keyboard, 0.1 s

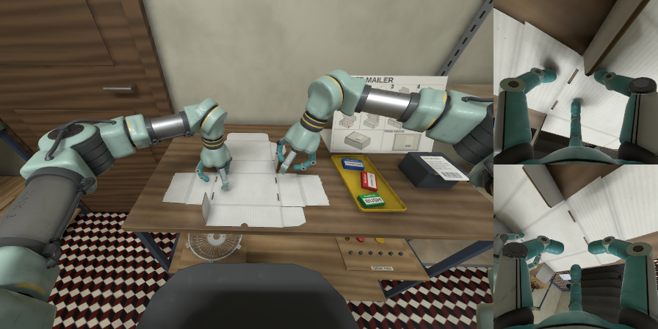R 121 376 412, -28 96 1, 46 14 -88, 40, tips 0 -28 133, 25 14 133, -25 14 132. L -98 460 440, 0 100 0, 52 0 86, 65, tips 0 40 143, 35 -21 143, -36 -20 143. Base. Head 1 42. Camera 474, 0 66 75, 100 0 0

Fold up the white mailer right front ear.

R> d7 f1 s22 l1 x1 L> x1
